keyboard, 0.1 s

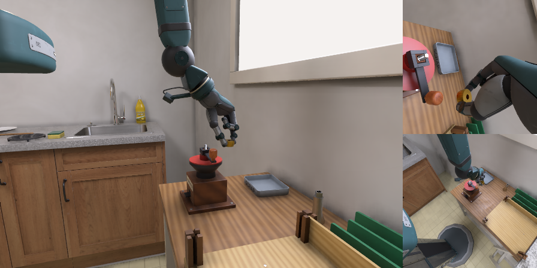R 70 134 597, 24 94 -25, 73 0 68, 10, tips 15 29 124, 16 65 125, 7 44 64. Base. Camera 1189, 0 19 98, 100 1 0

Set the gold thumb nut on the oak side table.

> d7 f18 s12 e2 x10 middle 0 1 -2
